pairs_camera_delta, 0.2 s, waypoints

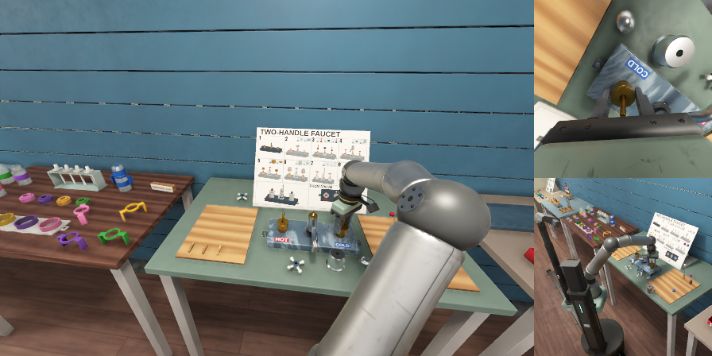R 271 177 758, 0 87 49, -82 28 -50, 42. Base. Camera 595, 0 -87 -49

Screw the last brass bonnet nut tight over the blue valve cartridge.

position x=+0 y=+0 z=+0 rotation rx=-0.5 ry=-0.2 rz=+0.4 grip=+10 | base forward=+0 left=+0 turn_left=+0.0
